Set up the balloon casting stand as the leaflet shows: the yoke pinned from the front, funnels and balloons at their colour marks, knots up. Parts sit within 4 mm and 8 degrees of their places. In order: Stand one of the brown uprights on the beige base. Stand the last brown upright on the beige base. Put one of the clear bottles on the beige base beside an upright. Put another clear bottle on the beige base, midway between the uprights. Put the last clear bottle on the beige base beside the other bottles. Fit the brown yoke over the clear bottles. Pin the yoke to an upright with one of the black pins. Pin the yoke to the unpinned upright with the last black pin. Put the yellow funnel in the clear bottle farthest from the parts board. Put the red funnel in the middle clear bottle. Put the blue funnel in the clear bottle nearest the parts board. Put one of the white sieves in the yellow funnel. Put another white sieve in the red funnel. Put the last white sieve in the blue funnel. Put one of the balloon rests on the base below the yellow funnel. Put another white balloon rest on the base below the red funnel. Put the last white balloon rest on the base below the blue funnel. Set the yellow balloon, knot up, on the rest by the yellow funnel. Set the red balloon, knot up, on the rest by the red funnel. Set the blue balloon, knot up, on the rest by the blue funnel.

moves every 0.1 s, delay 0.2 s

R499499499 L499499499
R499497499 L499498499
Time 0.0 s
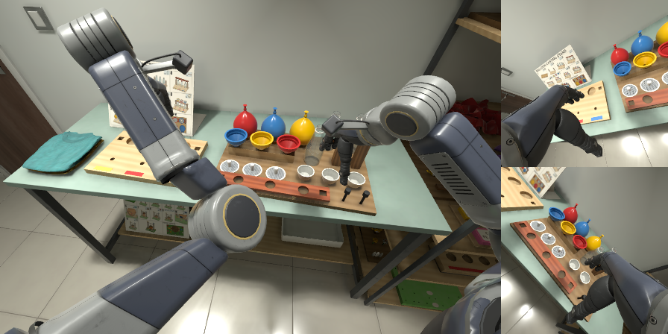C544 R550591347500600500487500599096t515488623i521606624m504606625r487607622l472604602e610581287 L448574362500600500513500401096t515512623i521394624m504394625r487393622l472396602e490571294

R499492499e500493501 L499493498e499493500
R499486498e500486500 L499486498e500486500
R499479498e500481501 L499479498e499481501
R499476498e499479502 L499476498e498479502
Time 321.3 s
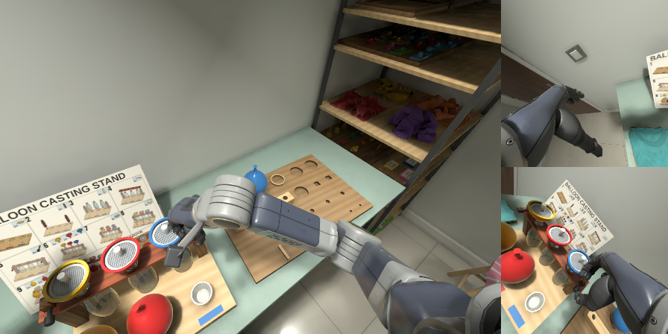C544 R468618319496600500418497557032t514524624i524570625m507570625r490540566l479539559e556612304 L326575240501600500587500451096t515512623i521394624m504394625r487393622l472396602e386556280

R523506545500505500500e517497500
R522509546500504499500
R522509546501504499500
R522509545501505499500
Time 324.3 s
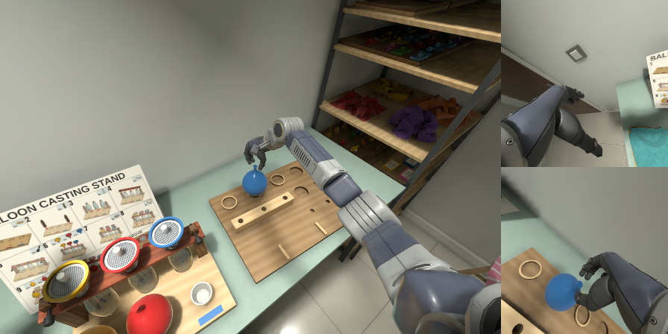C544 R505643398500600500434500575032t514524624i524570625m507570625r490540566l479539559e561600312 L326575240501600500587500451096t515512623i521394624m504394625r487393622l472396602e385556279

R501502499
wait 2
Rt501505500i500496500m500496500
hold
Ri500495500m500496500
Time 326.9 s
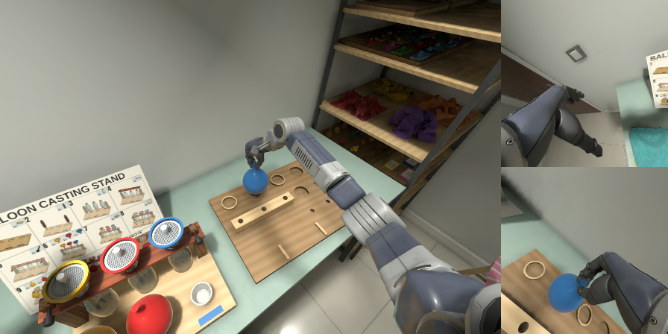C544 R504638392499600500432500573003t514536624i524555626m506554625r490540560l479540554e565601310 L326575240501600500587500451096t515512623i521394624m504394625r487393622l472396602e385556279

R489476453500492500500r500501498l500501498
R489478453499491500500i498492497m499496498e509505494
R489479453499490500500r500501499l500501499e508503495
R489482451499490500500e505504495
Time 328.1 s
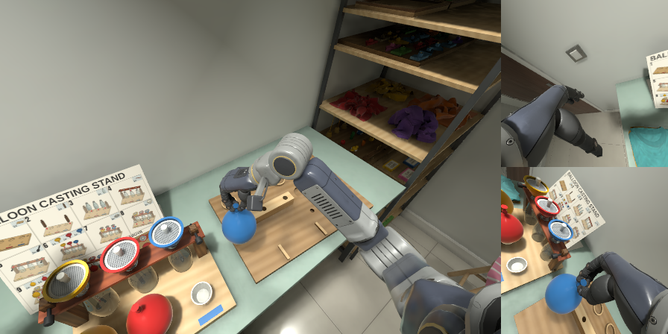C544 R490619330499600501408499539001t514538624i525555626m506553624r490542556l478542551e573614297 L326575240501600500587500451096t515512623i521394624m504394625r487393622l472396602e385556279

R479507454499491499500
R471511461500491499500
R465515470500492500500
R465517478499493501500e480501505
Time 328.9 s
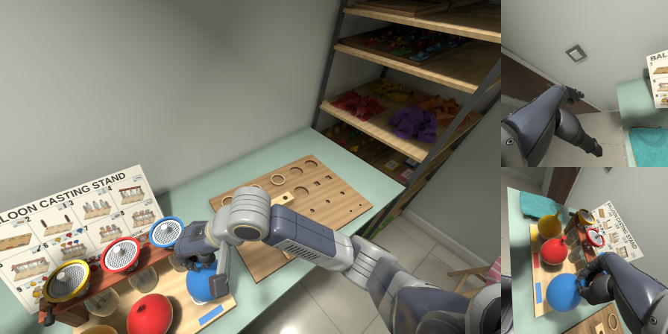C544 R468628300500600500401500515001t514537624i524555625m506553624r490543556l478542551e560618297 L326575240501600500587500451096t515512623i521394624m504394625r487393622l472396602e386556280

R499508499
R501506499t504511497m500499500
R501504499
R501502499
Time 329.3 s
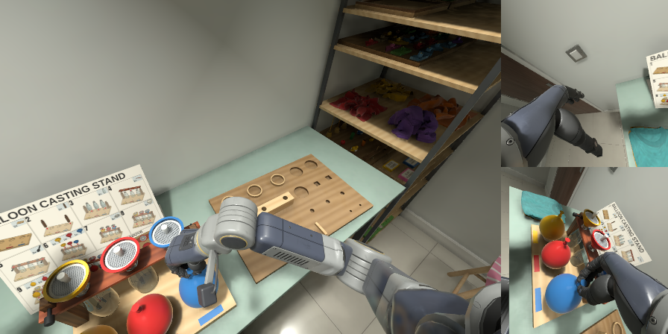C544 R465633300500600500401500514001t514537624i524555625m506552624r490543556l478542551e559619295 L326575240500600500587500451096t515512623i521394624m504394625r487393622l472396602e386556280

hold
hold
hold
hold
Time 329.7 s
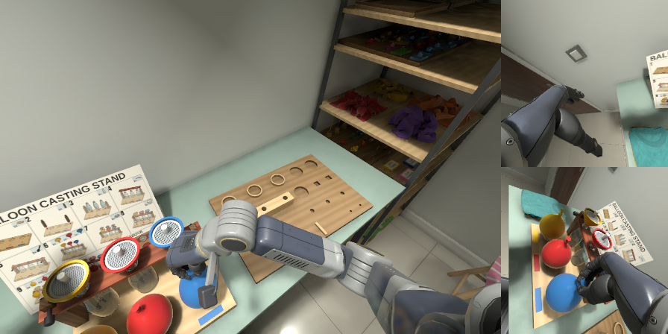C544 R465634300500600500401500514002t514538624i524555625m506553625r490543556l478542551e559620295 L326575240501600500587500451096t515512623i521394624m504394625r487393622l472396602e386556280

hold
R501501499
R501503500500500501500
R502504500
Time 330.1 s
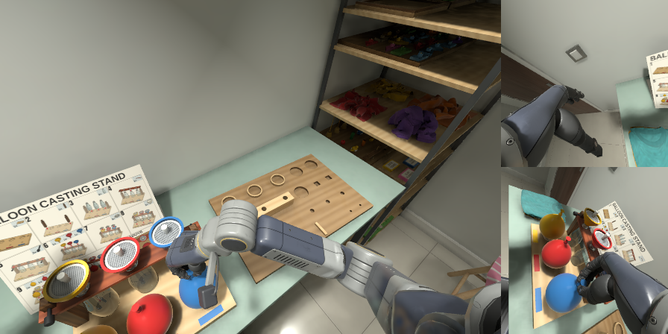C544 R465634299500600500401500514002t514538624i524555625m506553625r490543556l478542551e559620295 L326575240501600500587500451096t515512623i521394624m504394625r487393622l472396602e386556280

R502505499500500502500t504510497i498489496m500498499
R501505499
R501505499500500501500
R501505499
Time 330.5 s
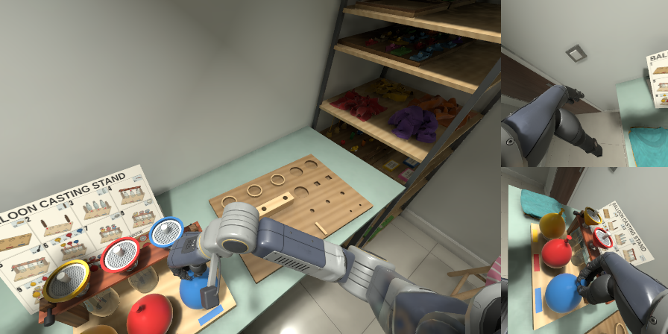C544 R465636300498600500401498514001t515538624i525555625m506553624r490543556l478542551e561622292 L326575240501600500587500451096t515512623i521394624m504394625r487393622l472396602e386556280

R501505499
R502503499
R502501499
hold
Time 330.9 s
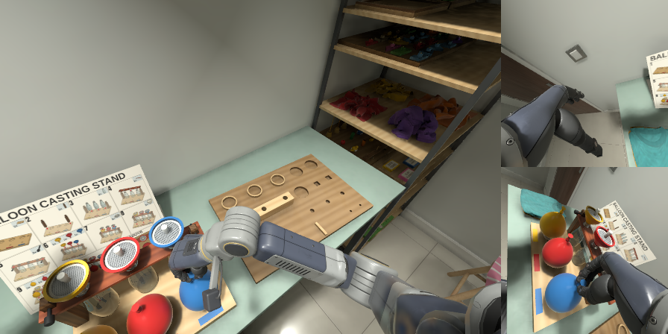C544 R465638300497600500401497514001t515537624i525554625m506553624r490543556l478542551e562623290 L326575240501600500587500451096t515512623i521394624m504394625r487393622l472396602e386556280

hold
Rt503506498i498495498m500499499
Rt500501500i500499500m500499500
Rt500499500i500501500m500502500
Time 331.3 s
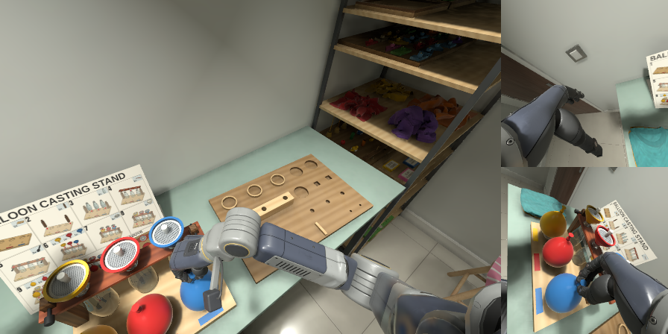C544 R465639300497600500401497514001t514537624i525554625m506553624r490543556l478542551e562623290 L326575240501600500587500451096t515512623i521394624m504394625r487393622l472396602e385556280

Rt500497500i500502500m500503500
Rt500496500i500503500m500504500
Rt500493500i500508500m500509501r500499502l500499501
Rt501486500i500515499m500519500r500498503l501498503
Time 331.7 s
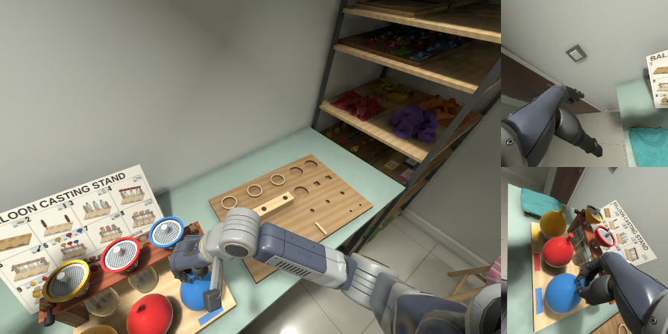C544 R465639300497600500401497514008t514534624i525558626m506556624r490543556l478542551e562623290 L326575240501600500587500451096t515512623i521394624m504394625r487393622l472396602e386556280

Rt501480500i499523498m500527499r500497504l501498506
Ri498519499m500520500r500499506l500500504
R501500500i499510500m500508501l500500502
Ri499502501r500500504l500500502
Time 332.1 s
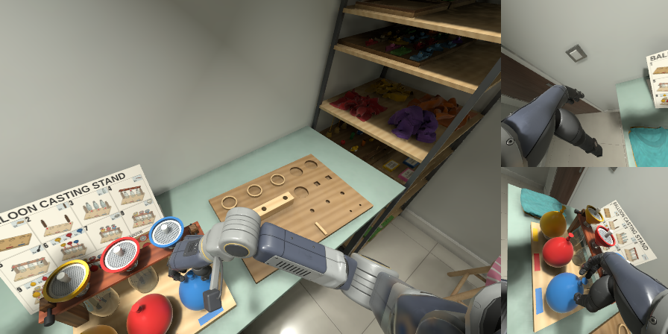C544 R465639300497600500401497514051t515515624i524580625m506582624r490540561l478540556e562623290 L326575240501600500587500451096t515512623i521394624m504394625r487393622l472396602e386556280

hold
Rt500499500r500500502
Rl501500501
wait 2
Rl500499501
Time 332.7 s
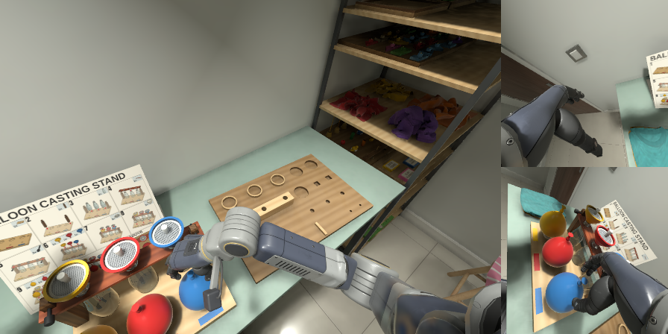C544 R465639300497600500401497514056t515512624i524582626m506582626r490540566l479539559e562623290 L326575240501600500587500451096t515512623i521394624m504394625r487393622l472396602e386556280

R501499499
hold
R501498499
R501494499
R502488499
R501482497500499500500
R499478493500497500500
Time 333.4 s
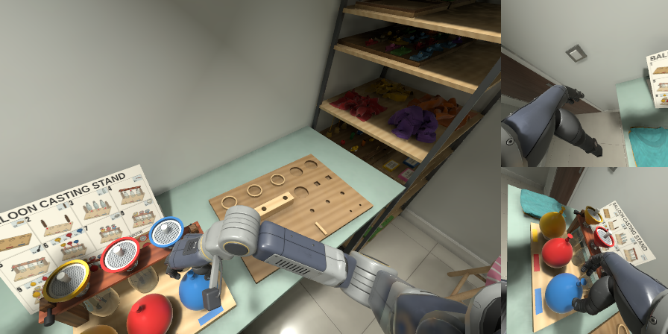C544 R465636300497600499401497514056t515512624i524582626m506582626r490540566l478539559e561622292 L326575240501600500587500451096t515512623i521394624m504394625r487393622l472396602e386556280

R497473488500494500500
R494467483500490500500e484479526
R491463479500487500500e479475529
R491463478500486500500e476474526
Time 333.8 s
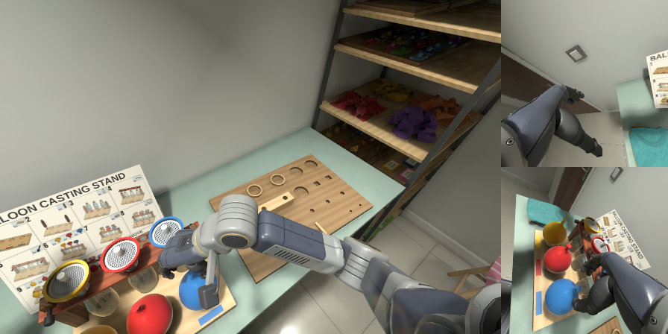C544 R463624295498600499400498505056t515512624i524582626m506582626r490540566l478539559e556615300 L326575240500600500587500451096t515512623i521394624m504394625r487393622l472396602e385556280

R493466480499487500500
R495473484499490500500
R496480487500493500500
R497485490500495500500
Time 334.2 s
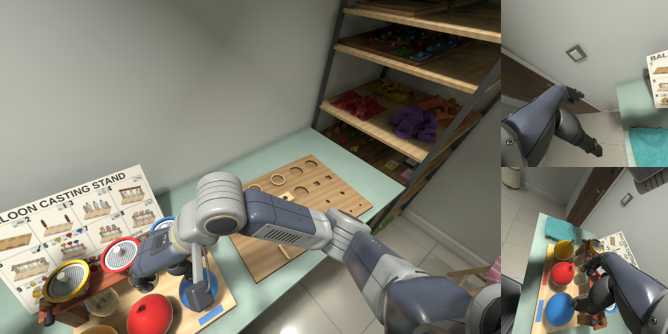C544 R460610287498600499401498486056t515512624i524582626m506582626r490540566l478539559e546605309 L326575240501600500587500451096t515512623i521394624m504394625r487393622l472396602e386556280

R498489493500497501500
R499493495500498501500
R500494496500498500500
R500496497
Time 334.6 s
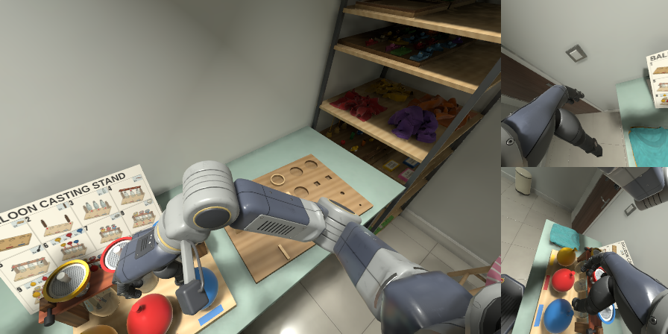C544 R458605284497600499402497481056t515512624i524582626m506582626r490540566l478539559e542602311 L326575240500600500587500451096t515512623i521394624m504394625r487393622l472396602e386556280

R501497498
hold
hold
R501500499
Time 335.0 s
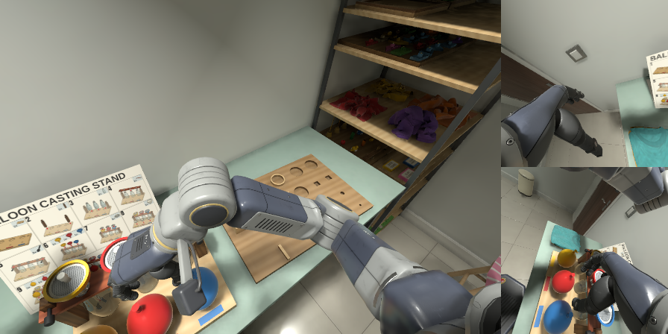C544 R458604283498600498402498480056t515512624i524582626m506582626r490540566l478539559e541601312 L326575240501600500587500451096t515512623i521394624m504394625r487393622l472396602e386556280

hold
hold
hold
hold
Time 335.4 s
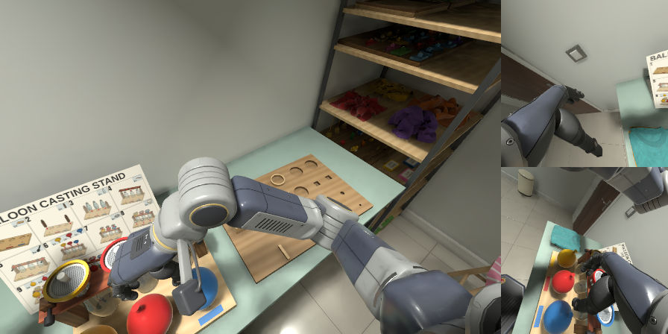C544 R458604283498600498402498480056t515512624i524582626m506582626r490540566l478539559e541601312 L326575240501600500587500451096t515512623i521394624m504394625r487393622l472396602e386556280

hold
hold
hold
hold
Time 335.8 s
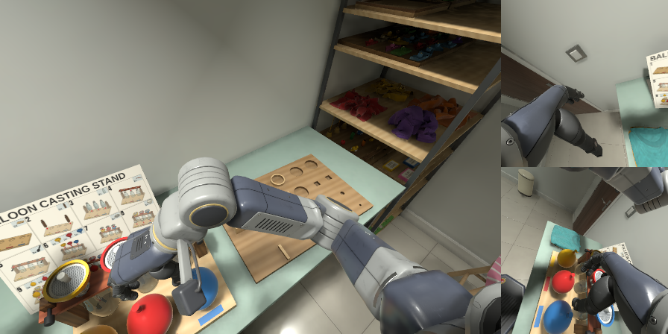C544 R458604283498600498402498480056t515512624i524582626m506582626r490540566l478539559e541601312 L326575240501600500587500451096t515512623i521394624m504394625r487393622l472396602e386556280

done
